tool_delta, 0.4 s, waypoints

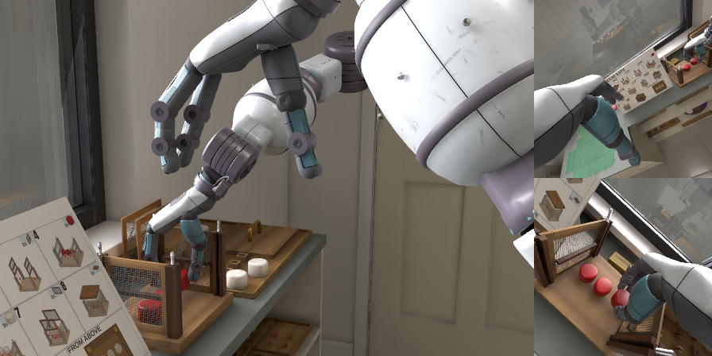R -172 466 1201, 6 100 0, -99 6 10, 36, tips 21 29 153, 34 85 154, 9 86 154. L -26 133 665, 0 100 -1, 94 0 -33, 119, tips 21 14 152, 30 -130 154, 6 -130 154. Base. Camera 543, 0 23 97, 100 0 0

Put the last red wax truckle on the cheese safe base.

R500501504500500500485t500504499i500498500m500498500 L500500500 B500500500
